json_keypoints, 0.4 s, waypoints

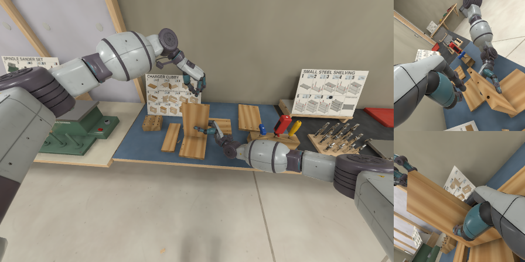R 782 50 884, 11 99 4, 99 -11 5, 12, tips 22 39 153, 29 72 154, 6 72 154. L 832 65 1081, 19 -5 -98, 16 99 -2, 0, tips 18 -49 150, 34 -65 156, 4 -66 156. Base. Head 5 46. Camera 199 6 1435, 70 6 -72, 8 -100 0
{"right": {"points": [768.6, -69.4, 879.0, 765.7, 51.5, 883.0, 797.7, 48.0, 884.5], "thumb": [22.1, 39.4, 153.2], "index": [29.4, 72.4, 154.1], "middle": [5.5, 71.7, 153.6]}, "left": {"points": [809.1, 71.1, 1198.2, 833.7, 74.6, 1080.4, 830.5, 54.8, 1080.8], "thumb": [17.8, -49.3, 150.0], "index": [33.7, -65.4, 155.7], "middle": [3.8, -65.8, 155.6]}, "base": [0.0, 0.0, 0.000], "head": [0.081, 0.799]}

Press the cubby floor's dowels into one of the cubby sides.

{"right": {"points": [769.0, -69.6, 876.5, 772.2, 50.7, 880.5, 792.0, 48.5, 881.3], "thumb": [24.1, 63.1, 145.3], "index": [29.5, 59.5, 149.1], "middle": [5.9, 65.4, 151.2]}, "left": {"points": [779.8, 55.1, 1192.5, 781.9, 65.4, 1072.5, 782.1, 45.4, 1072.5], "thumb": [23.0, -78.1, 138.4], "index": [31.0, -45.6, 146.2], "middle": [5.5, -54.7, 149.7]}, "base": [-0.1, 0.0, 0.000]}
